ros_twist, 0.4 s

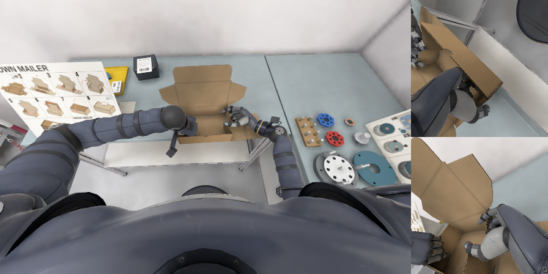R 457 -107 913, -3 98 -21, 100 5 6, 29, tips 26 20 124, 19 84 126, 6 44 73, -10 40 65, -21 39 59. L 414 93 894, 40 51 -76, -6 85 53, 19, tips 16 -24 124, 14 -74 125, 6 -43 71, -10 -41 63, -22 -40 57. Base. Head -2 64. Camera 108 -3 1448, 44 -2 -90, -4 -100 0

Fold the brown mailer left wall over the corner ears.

right_twist: {linear: {x: 0.000, y: 0.000, z: 0.000}, angular: {x: 0.00, y: 0.00, z: 0.00}}
right_gripper: {position: 0.039}
right_thumb: {thumb_x: 0.000, thumb_y: 0.000, thumb_z: 0.000}
right_index: {index_x: 0.000, index_y: 0.000, index_z: 0.000}
right_middle: {middle_x: 0.000, middle_y: 0.000, middle_z: 0.000}
right_ring: {ring_x: 0.000, ring_y: 0.000, ring_z: 0.000}
right_little: {little_x: 0.000, little_y: 0.000, little_z: 0.000}
left_twist: {linear: {x: 0.000, y: 0.001, z: 0.004}, angular: {x: -0.17, y: 0.00, z: 0.00}}
left_gripper: {position: 0.003}
left_thumb: {thumb_x: 0.000, thumb_y: 0.000, thumb_z: 0.000}
left_index: {index_x: 0.000, index_y: 0.000, index_z: 0.000}
left_middle: {middle_x: 0.000, middle_y: 0.000, middle_z: 0.000}
left_ring: {ring_x: 0.000, ring_y: 0.000, ring_z: 0.000}
left_little: {little_x: 0.000, little_y: 0.000, little_z: 0.000}
cmd_vel: {linear: {x: 0.000, y: 0.000}, angular: {z: 0.000}}
head: {pan: 0.00, tilt: 0.00}
